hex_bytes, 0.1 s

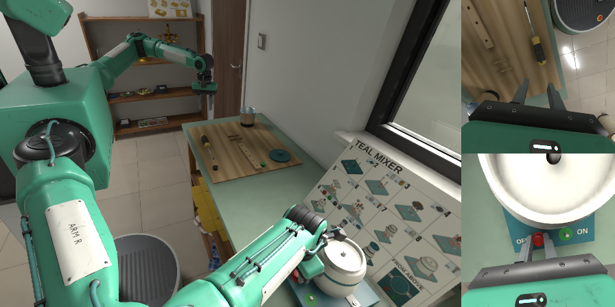R 196 601 321, 15 99 5, 36 -1 -93, 22. L -111 456 1062, 0 100 1, -99 0 14, 40. Base. Camera 647, 1 57 82, 100 -3 0

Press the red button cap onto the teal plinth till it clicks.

805800809800800800DE47FC7FD803800800800A2F800800800
